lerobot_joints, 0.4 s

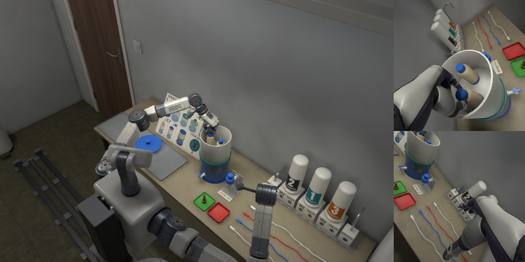R joints 56 78 -8 111 -83 101 -173, 419 -399 404, 0 0 -100, 92 39 0, 96, tips 15 -12 123, 21 106 124, 4 106 125, -13 107 122, -28 104 102. L joints 98 29 -83 62 115 -74 -42, 663 119 302, 1 0 -100, -29 96 -1, 13, tips 15 -27 124, 15 -65 125, 7 -45 62, -10 -42 56, -22 -42 51. Torso joints 663. Base. Camera -320 -764 1519, 52 53 -67, 71 -71 -1
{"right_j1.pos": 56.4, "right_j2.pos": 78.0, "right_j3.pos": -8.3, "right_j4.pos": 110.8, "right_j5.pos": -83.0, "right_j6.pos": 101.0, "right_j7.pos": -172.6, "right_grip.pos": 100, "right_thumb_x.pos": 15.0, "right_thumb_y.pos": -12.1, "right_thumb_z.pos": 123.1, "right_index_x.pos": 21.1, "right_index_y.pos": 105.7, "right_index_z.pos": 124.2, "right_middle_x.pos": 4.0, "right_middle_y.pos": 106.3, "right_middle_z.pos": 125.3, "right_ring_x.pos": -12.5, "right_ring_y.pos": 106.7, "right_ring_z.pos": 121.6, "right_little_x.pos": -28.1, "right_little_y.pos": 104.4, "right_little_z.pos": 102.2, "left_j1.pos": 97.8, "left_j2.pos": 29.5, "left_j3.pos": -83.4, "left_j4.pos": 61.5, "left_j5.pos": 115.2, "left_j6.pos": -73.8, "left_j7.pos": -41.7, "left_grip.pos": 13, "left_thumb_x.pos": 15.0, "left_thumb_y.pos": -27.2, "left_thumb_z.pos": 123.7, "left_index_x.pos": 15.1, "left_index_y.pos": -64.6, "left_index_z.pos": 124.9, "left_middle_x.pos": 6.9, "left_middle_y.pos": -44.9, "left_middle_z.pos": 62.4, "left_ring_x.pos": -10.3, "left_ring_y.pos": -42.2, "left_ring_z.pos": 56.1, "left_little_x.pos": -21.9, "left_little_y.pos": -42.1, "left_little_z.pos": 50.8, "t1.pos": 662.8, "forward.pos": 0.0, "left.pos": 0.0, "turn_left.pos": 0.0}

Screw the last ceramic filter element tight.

{"right_j1.pos": 55.9, "right_j2.pos": 77.9, "right_j3.pos": -7.8, "right_j4.pos": 111.0, "right_j5.pos": -83.1, "right_j6.pos": 101.1, "right_j7.pos": -172.5, "right_grip.pos": 100, "right_thumb_x.pos": 14.9, "right_thumb_y.pos": -12.0, "right_thumb_z.pos": 123.1, "right_index_x.pos": 21.1, "right_index_y.pos": 105.6, "right_index_z.pos": 124.2, "right_middle_x.pos": 3.9, "right_middle_y.pos": 106.3, "right_middle_z.pos": 125.3, "right_ring_x.pos": -12.6, "right_ring_y.pos": 106.7, "right_ring_z.pos": 121.6, "right_little_x.pos": -28.2, "right_little_y.pos": 104.3, "right_little_z.pos": 102.2, "left_j1.pos": 96.4, "left_j2.pos": 26.2, "left_j3.pos": -80.1, "left_j4.pos": 54.7, "left_j5.pos": 117.4, "left_j6.pos": -81.2, "left_j7.pos": -53.4, "left_grip.pos": 17, "left_thumb_x.pos": 15.0, "left_thumb_y.pos": -25.7, "left_thumb_z.pos": 123.7, "left_index_x.pos": 15.0, "left_index_y.pos": -67.8, "left_index_z.pos": 124.9, "left_middle_x.pos": 6.9, "left_middle_y.pos": -44.9, "left_middle_z.pos": 62.3, "left_ring_x.pos": -10.3, "left_ring_y.pos": -41.2, "left_ring_z.pos": 56.1, "left_little_x.pos": -21.5, "left_little_y.pos": -42.1, "left_little_z.pos": 50.6, "t1.pos": 663.5, "forward.pos": 0.0, "left.pos": -0.1, "turn_left.pos": 0.0}
